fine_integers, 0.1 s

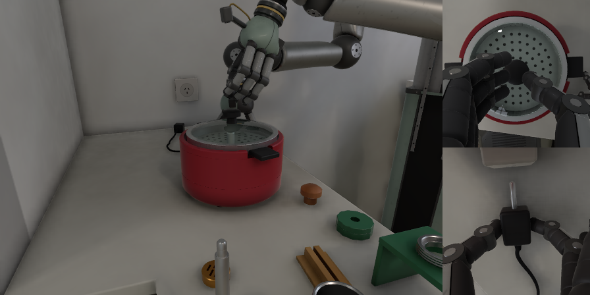R 521 -235 38, 10 13 -99, 80 -60 0, 25, tips 0 -22 144, 23 87 141, 0 20 146, -23 84 143. L 626 -80 210, 45 -7 -89, -15 -99 0, 13, tips 0 16 145, 23 -14 146, 0 -15 147, -23 -15 147. Base. Camera 950 411 300, -48 -81 -34, -86 51 -2
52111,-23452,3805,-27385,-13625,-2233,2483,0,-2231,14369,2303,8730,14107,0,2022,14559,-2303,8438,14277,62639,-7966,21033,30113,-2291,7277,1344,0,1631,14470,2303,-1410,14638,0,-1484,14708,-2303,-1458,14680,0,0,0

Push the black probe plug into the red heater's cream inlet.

52242,-23295,3806,-27386,-13630,-2229,986,0,789,12861,2303,8755,14092,0,-2317,11853,-2303,8428,14284,62637,-8026,20633,30113,-2312,7274,1404,0,1645,14467,2303,-1399,14642,0,-1514,14709,-2303,-1447,14684,-8,16,-2
